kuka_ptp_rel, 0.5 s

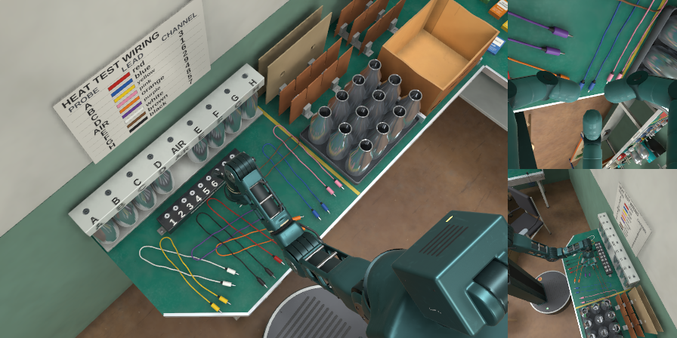R joints 12 26 85 8 -110 100, 490 -153 162, -17 -51 -84, -28 -79 54, 26, tips 0 -21 136, 18 11 136, -18 11 136. Torso joints 748. Base. Camera 190 252 1505, 24 -30 -92, -77 -64 1

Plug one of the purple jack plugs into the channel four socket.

GRIP(26.1)
SET_torso({t1 -44.5})
